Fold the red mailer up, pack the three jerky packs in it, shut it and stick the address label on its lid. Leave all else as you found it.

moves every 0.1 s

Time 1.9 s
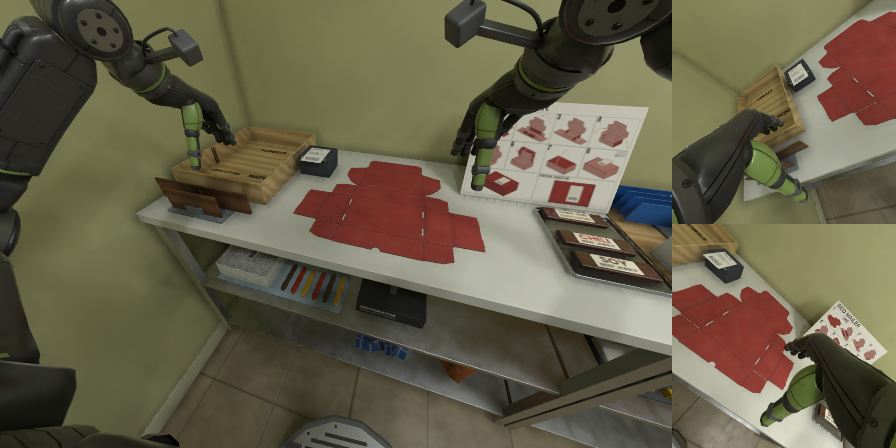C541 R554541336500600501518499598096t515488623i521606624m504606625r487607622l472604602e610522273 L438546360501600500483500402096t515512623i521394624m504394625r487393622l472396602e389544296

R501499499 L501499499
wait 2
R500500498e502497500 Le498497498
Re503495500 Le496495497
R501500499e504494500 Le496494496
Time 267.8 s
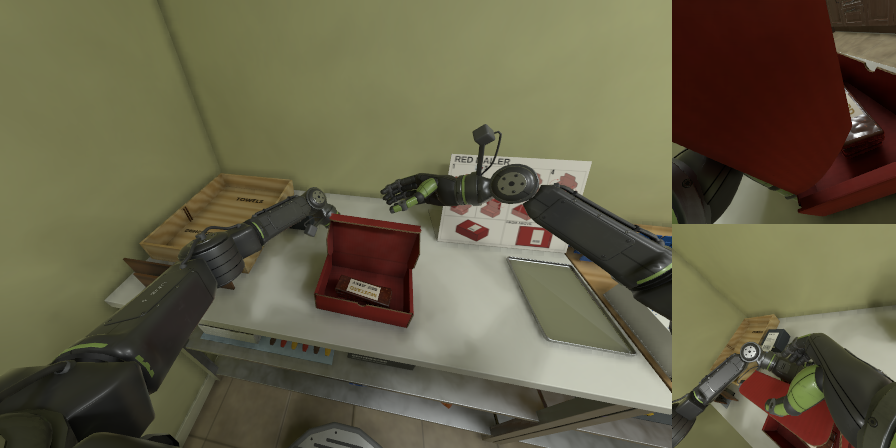C541 R532575357410543489497519598071t515504625i521590625m503589625r488590622l473590609e616566274 L515634366516598489403517516096t515512623i521395624m504394626r487393622l472397603e442582318

R499521504
R499520501499499500500
R498517493496499498500
R496515486491498496500
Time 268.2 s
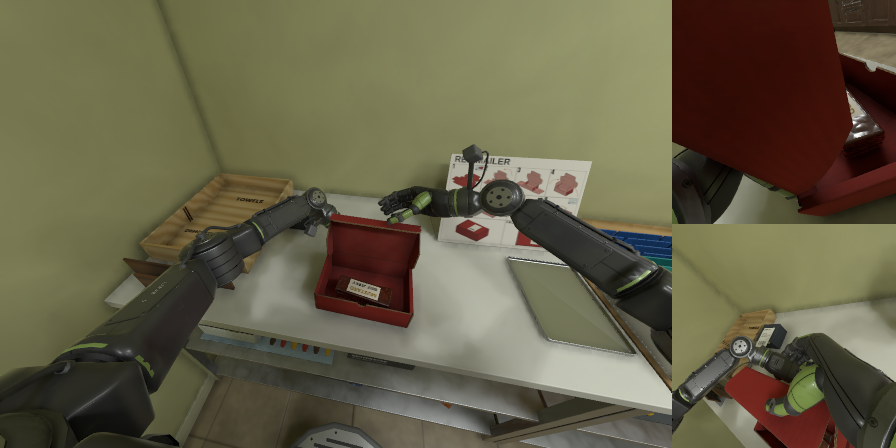C541 R532584357411543487496522597071t515504625i521590625m503589625r488590622l473590609e615570274 L515634366515598489403517516096t515512623i521395624m504394626r487393622l472397603e442582318

R494513480488497494500e500491503
R493513478486496493500e499490504
R494513477487497493500e499492503
R493512478490497492500t499500499e499491503
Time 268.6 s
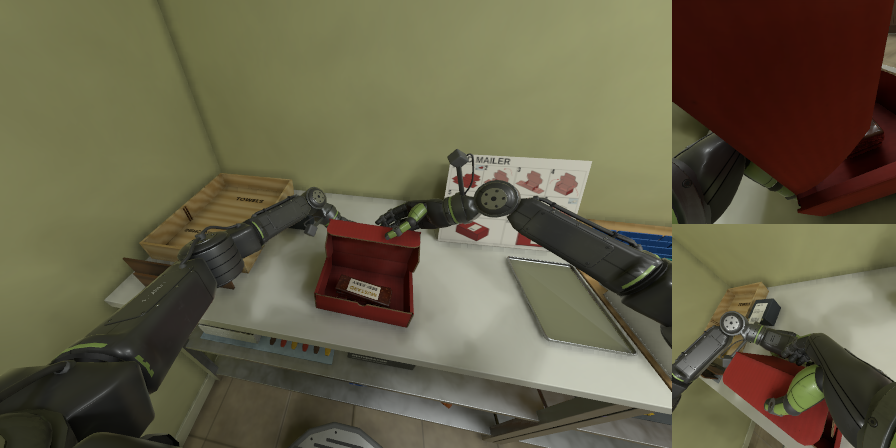C541 R530590348416548474495541591070t516504625i521590625m503589625r488590622l473590609e615566275 L515634366515598489403517516096t515512623i521395624m504394626r487393622l472397603e442582318

R494510480498497491500e502493499
R495508482507498491500t498501499r499499500
R496507483512499490500
R496508483513499489500 L502499498500500501500
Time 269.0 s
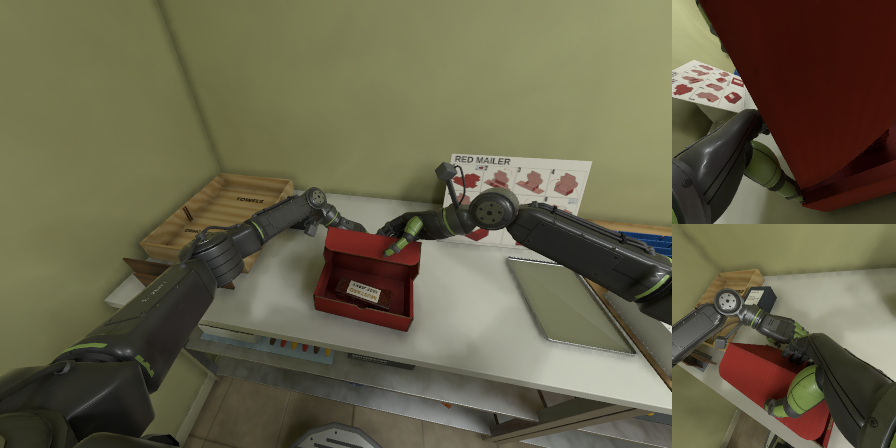C541 R528595341424560476498536593071t516504624i521590625m503589625r488591621l473590609e618563273 L515634366516598489403517516096t515512623i521395624m504394626r487393622l472397603e442582318

R496510484513499490500r499498500 L512498499501500505500
R496511486512500490500 L523496500502501509500
R497512486512500490500t497502500r499497501 L528495495502501511500
R498511487512500491500t497502500 L525495491502500510500
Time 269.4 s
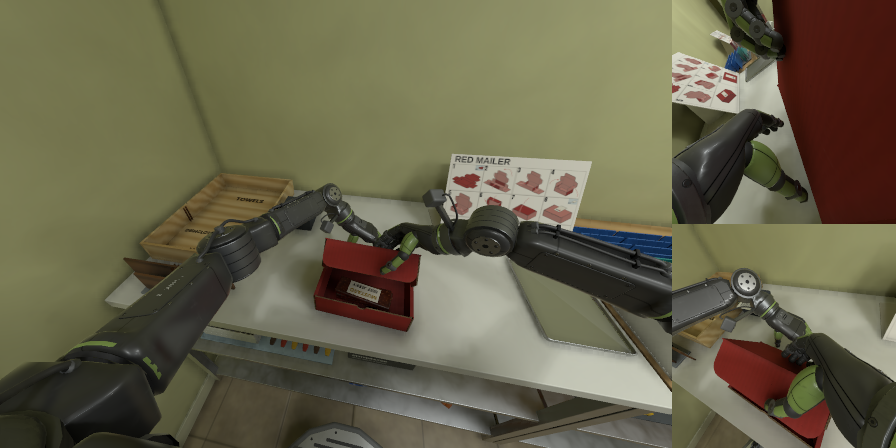C541 R527600336435575488502517599071t516504624i521590625m503590625r488591621l473590609e620562270 L523633366504599490402506517096t515512623i521395624m504394626r487393622l472397603e453578319

R498507491508500495500t497502501 L514497493502499506500
R498502496502500498500 L503498497501500502500
Rt497502501r499497500
hold
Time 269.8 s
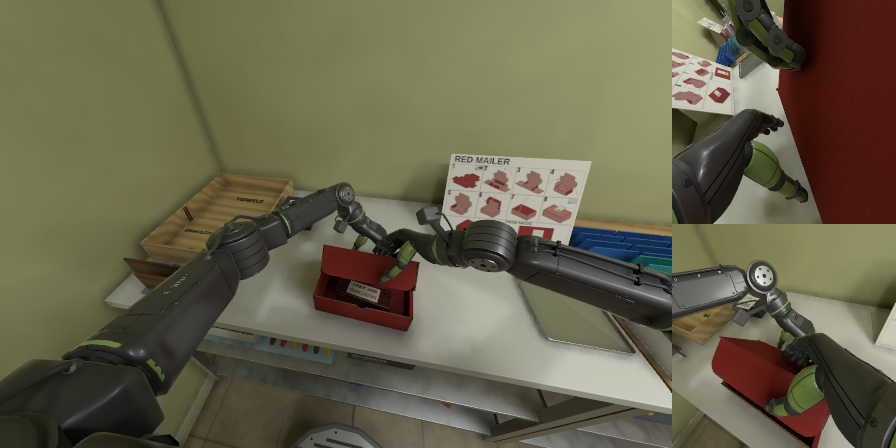C541 R527602334438578494503510599071t515504625i521590625m503590625r487591622l473590609e620563270 L526633365498600492401500517096t515512623i521395624m504394626r487393622l472397603e456576320

R499501499501500499500 L499499498
R498506494504501495500t499501500i500498500r500499500l500499500 L499499492
R497510491508503491500t500506500i500495500m501498500l500495500 L498499486500501500500e487500501
R498511496507503491500l500496500 L497499489
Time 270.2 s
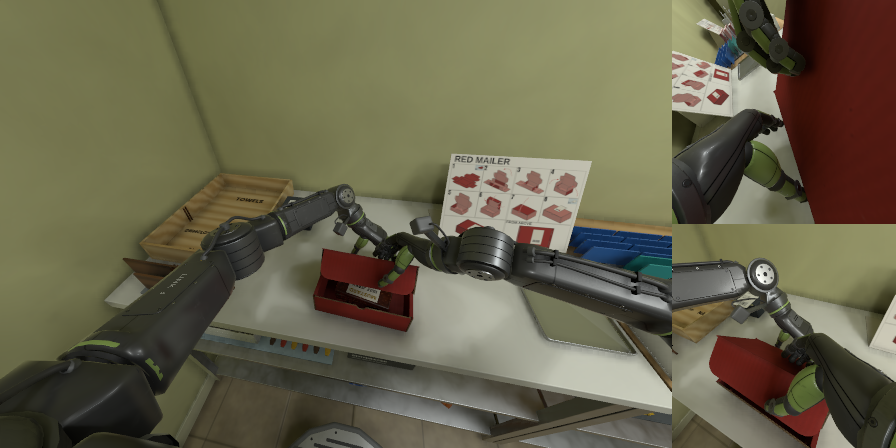C541 R526604332444583500505504600070t515504625i521588625m504589625r487590622l473586610e619564270 L526633362498600492402500517096t515512623i521395624m504394626r487393622l472397603e452577320

R499511502504502493500t500507500i500496500m500497500r500499500l499499499 L498498496
R500512506501501495500t500507500i500497500m500497500l498507498e494500508
R501512507499501496500t500507500e495500507
R501510506498501498500t500506500m500497500
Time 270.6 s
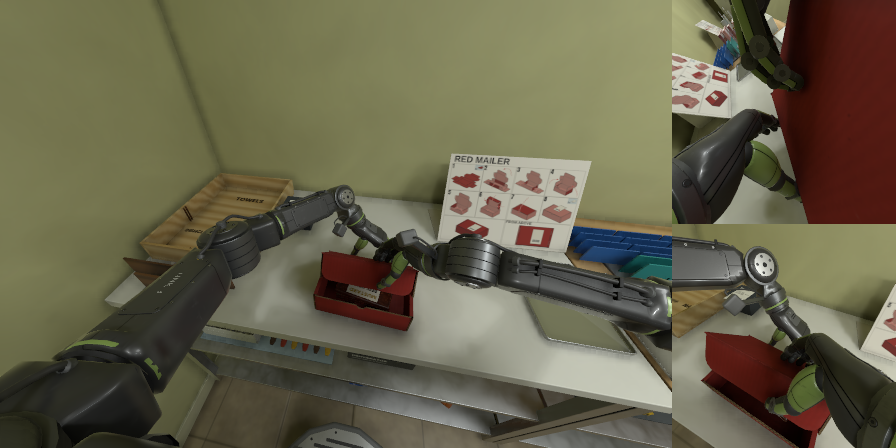C541 R527608335451587504507500600064t516506625i521583625m505588625r487590622l473587610e617564273 L526632362498600492402500518096t515512623i521395624m504394626r487393622l472397603e452576320

R500509505497501500500t499503500
Rt499502500i500501500
R499503500499500500500t499502500m499499501
Ri500502500
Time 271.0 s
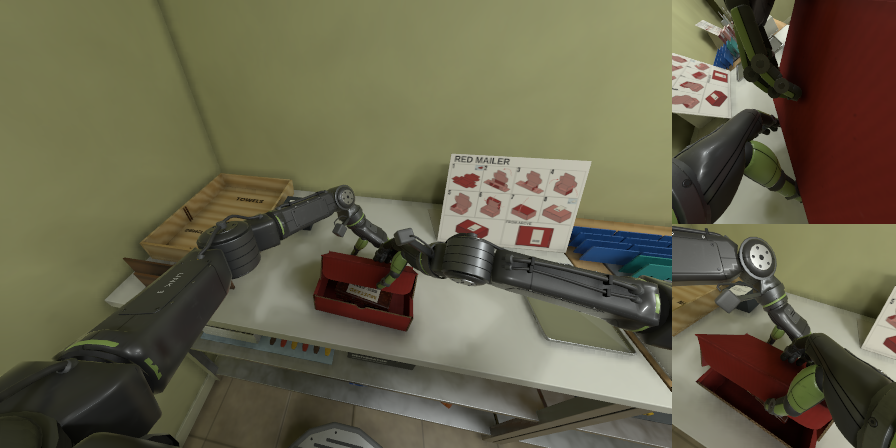C541 R527610336451587502508502600066t516504624i521583625m505587625r487590622l473589609e617565274 L526633361498600492402500518096t515512623i521395624m504394626r487393622l472397603e452576320

Rt499502500
R499502500
hold
hold
Rt499503500
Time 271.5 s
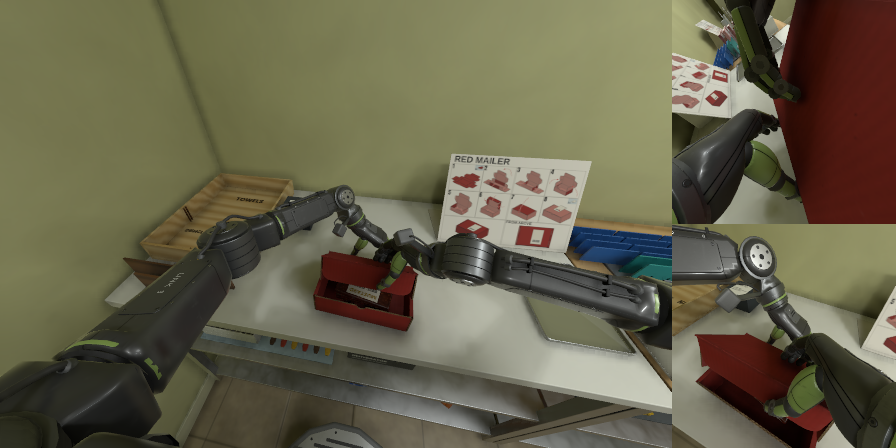C541 R527610336451587502507502600069t516503624i521585625m504588625r487590622l473589609e617565274 L526633361498600492402500518096t515512623i521395624m504394626r487393622l472397603e452576320

hold
L499499500
Ri500501500
hold
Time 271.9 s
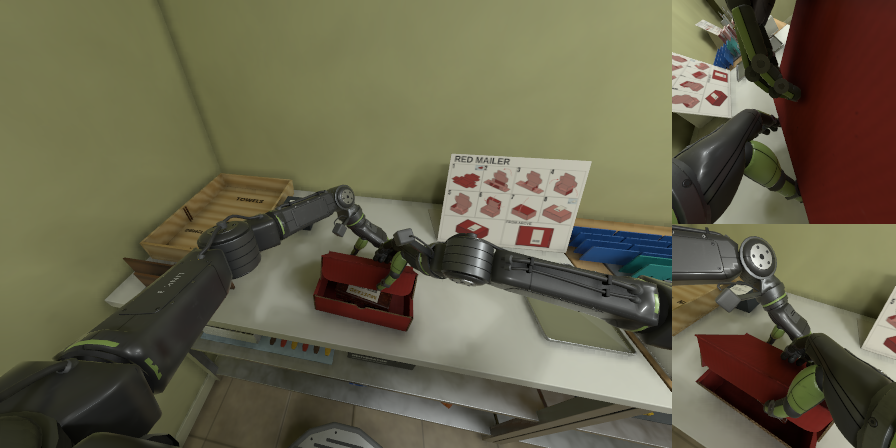C541 R527610336451587502508502600070t516502624i521585625m504588625r487590622l473589609e617565274 L526633362498600491402500518096t515512623i521395624m504394626r487393622l472397603e452576320

hold
R498507493505500498500
R496512488512500497500
R496516486515500497500
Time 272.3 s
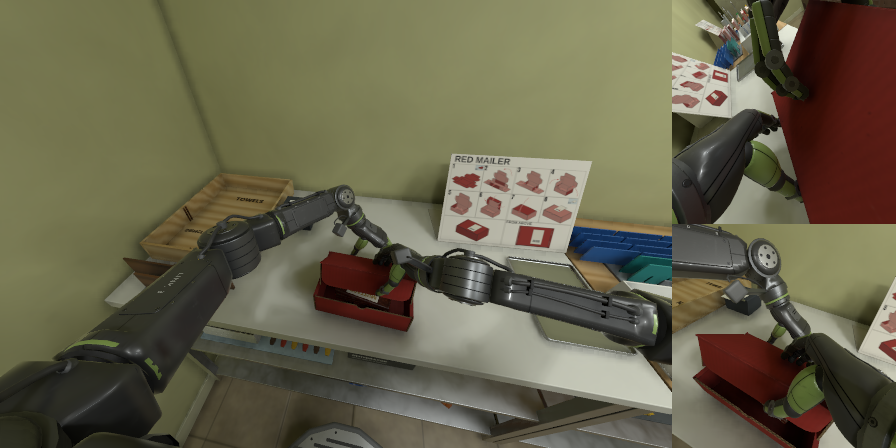C541 R527613333454588513508489599071t516502624i521585625m504590625r487591622l472589609e617569272 L526633362498600491402500518096t515512623i521395624m504394626r487393622l472397603e452576320

R496517487514500497500r501500500
R497514490506500498500
R497511492497500501500r500499500
R496507491488500503500r499500500e499493504
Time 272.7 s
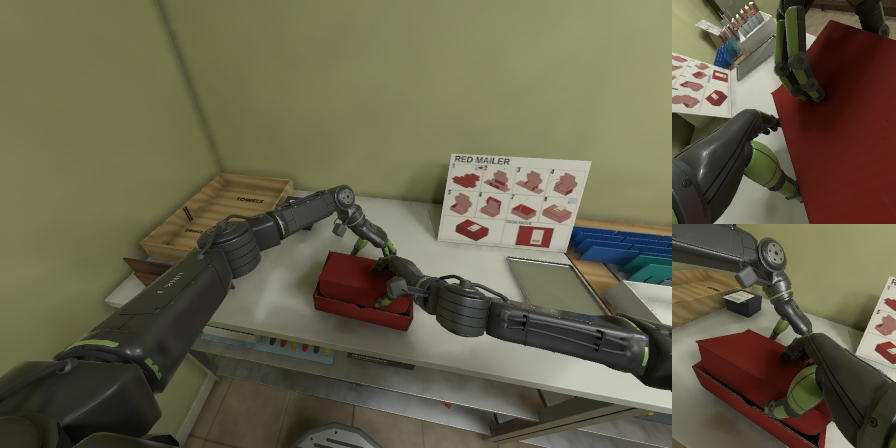C541 R526618330455587519508483598073t515501624i521585625m504593626r488595621l472589609e617576269 L526633362498600492402500518096t515512623i521395624m504394626r487393622l472397603e452576320

R496506489482500504500e500487506
R497506490481500504500t500505500i500499500r500498501e499488506
R497506492483500504500i500503500m500500499r500498501l500502499e499491505
R498504496490500503500t500499500i500504500r500492501e498494504
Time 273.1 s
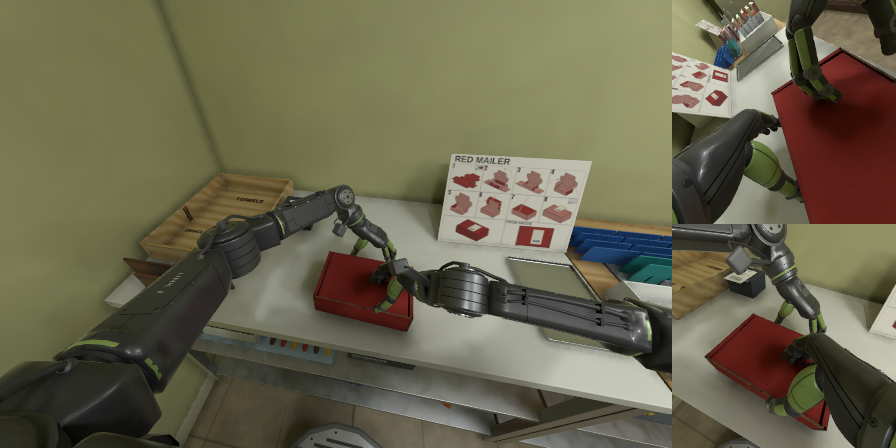C541 R525620326450587498508507599066t515506624i521587625m504588625r489597621l473589609e617571271 L526633362498600492402500518096t515512623i521395624m504394626r487393622l472397603e452576320

R498505498m500502500r499491500e500500501
Rr498489501
Rr498489501l499504499
Rr498489501
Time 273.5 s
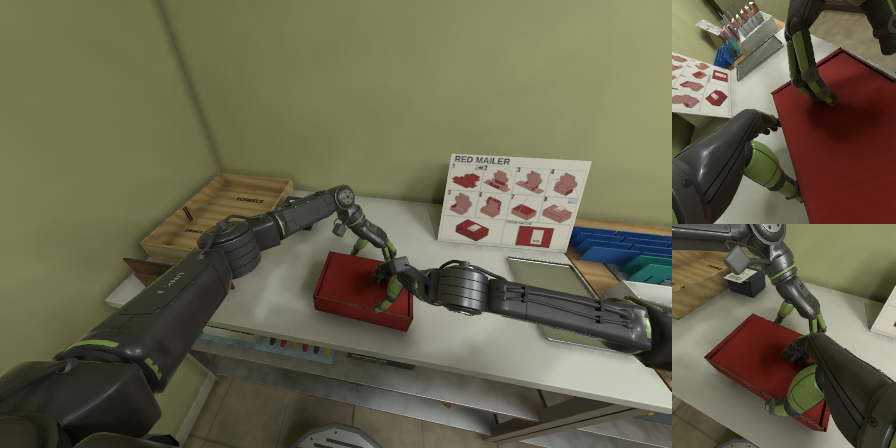C541 R525620327450587498508506599070t515504624i521589625m504589625r489595621l473588609e617570272 L526633362498600492402500518096t515512623i521395624m504394626r487393622l472397603e452576320

Rr497488501
Rr497489501
Rr497490501
R498503496r497490501 L499497500
R499497496 L502491506500501500500
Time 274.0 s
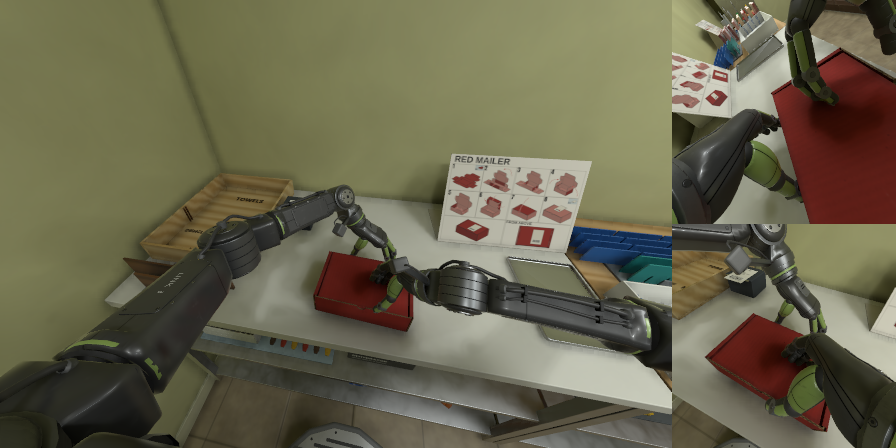C541 R525620326450587498508507599070t515504624i521589625m504589625r488588621l472592608e617570272 L526632362498600491402500518096t515512623i521395624m504394626r487393622l472397603e452576320

R499490497r497493501 L503481512
R499484499r498498501 L498467510500501500500
R503482499500499500500t500495500i500505500m500505500r500508500l500504498 L488457504500499500500
R519482497503496498500t500483499i500515500m500517500r500523500l500511495 L474457500501492500500
